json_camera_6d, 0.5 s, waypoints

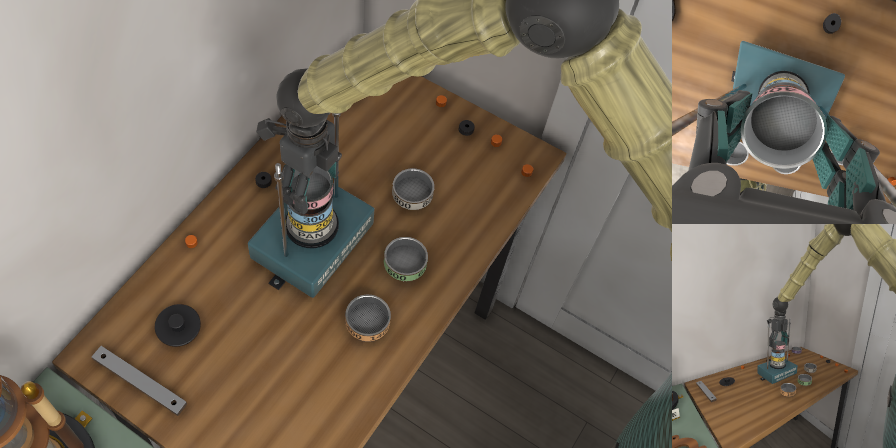R -45 -70 1514, 0 51 86, 58 -70 42, 78. Camera 1458, 0 -52 -86
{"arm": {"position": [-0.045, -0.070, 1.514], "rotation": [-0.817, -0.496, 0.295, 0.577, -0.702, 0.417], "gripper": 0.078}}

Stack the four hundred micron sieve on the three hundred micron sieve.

{"arm": {"position": [-0.045, -0.066, 1.522], "rotation": [-0.817, -0.495, 0.296, 0.577, -0.702, 0.417], "gripper": 0.068}}
